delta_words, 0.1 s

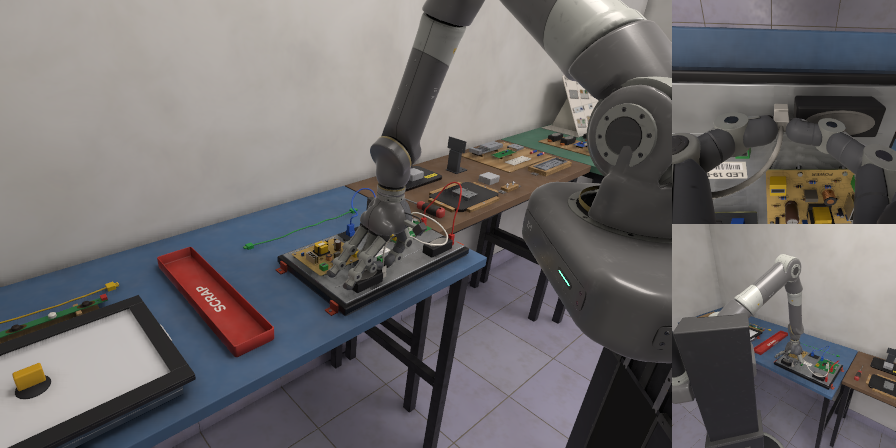R 122 589 916, -3 100 -2, -79 -3 -61, 6, tips 0 -18 158, 30 126 155, 0 12 159, -30 124 158. Base. Camera 1447, 1 46 89, 100 -3 0

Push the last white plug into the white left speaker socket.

R right 2 down 6 near 2 tipaway 0 close 6t500520486m500469478r500503497 B500500500
